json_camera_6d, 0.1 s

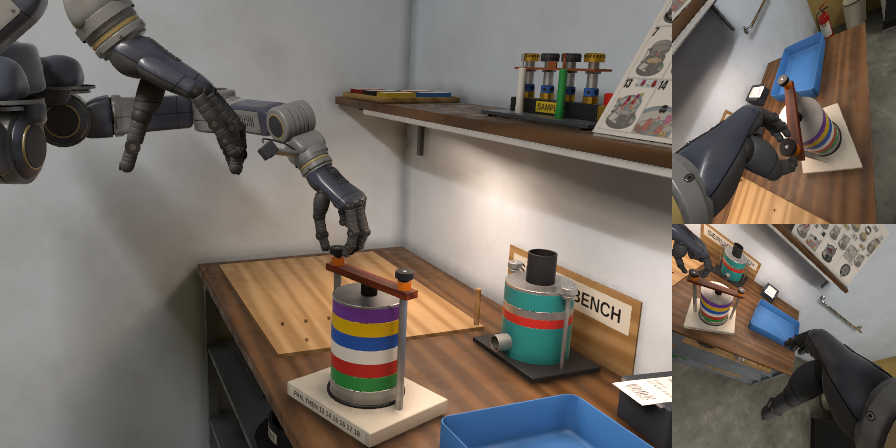R -173 -70 762, -2 97 24, 99 -2 17, 96, tips 15 -12 123, 21 106 124, 4 106 125, -13 107 122, -28 104 102. L 3 38 1186, -2 97 24, -84 -15 53, 32, tips 15 -23 125, 24 -70 125, 6 -70 125, -10 -40 63, -21 -40 57. Base. Camera 589, 2 -97 -24
{"right": {"position": [-0.173, -0.070, 0.762], "rotation": [-0.168, -0.238, 0.957, 0.986, -0.023, 0.167], "gripper": 0.096, "thumb": [0.015, -0.012, 0.123], "index": [0.021, 0.106, 0.124], "middle": [0.004, 0.106, 0.125], "ring": [-0.013, 0.107, 0.122], "little": [-0.028, 0.104, 0.102]}, "left": {"position": [0.003, 0.038, 1.186], "rotation": [-0.549, 0.194, -0.813, -0.836, -0.150, 0.528], "gripper": 0.032, "thumb": [0.015, -0.023, 0.125], "index": [0.024, -0.070, 0.125], "middle": [0.006, -0.070, 0.125], "ring": [-0.010, -0.040, 0.063], "little": [-0.021, -0.040, 0.057]}, "base": [0.000, 0.000, 0.000]}

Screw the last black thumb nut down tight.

{"right": {"position": [-0.173, -0.070, 0.762], "rotation": [-0.168, -0.237, 0.957, 0.986, -0.023, 0.167], "gripper": 0.096, "thumb": [0.015, -0.012, 0.123], "index": [0.021, 0.106, 0.124], "middle": [0.004, 0.106, 0.125], "ring": [-0.013, 0.107, 0.122], "little": [-0.028, 0.104, 0.102]}, "left": {"position": [0.003, 0.038, 1.185], "rotation": [-0.213, 0.232, -0.949, -0.977, -0.066, 0.203], "gripper": 0.032, "thumb": [0.015, -0.023, 0.125], "index": [0.024, -0.071, 0.125], "middle": [0.006, -0.070, 0.125], "ring": [-0.010, -0.040, 0.065], "little": [-0.022, -0.040, 0.058]}, "base": [0.000, 0.000, 0.000]}
